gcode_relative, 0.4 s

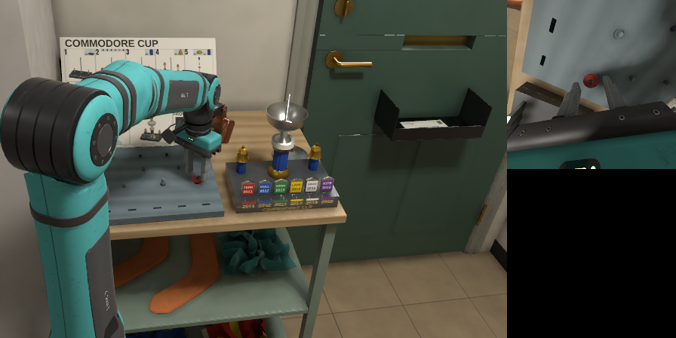R 570 -108 832, 0 0 -100, 53 85 0, 40. Camera -502 -244 1590, 82 0 -57, 5 -100 8

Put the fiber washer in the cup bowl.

G91 G1 X-0.6 Y-0.6 Z-9.1
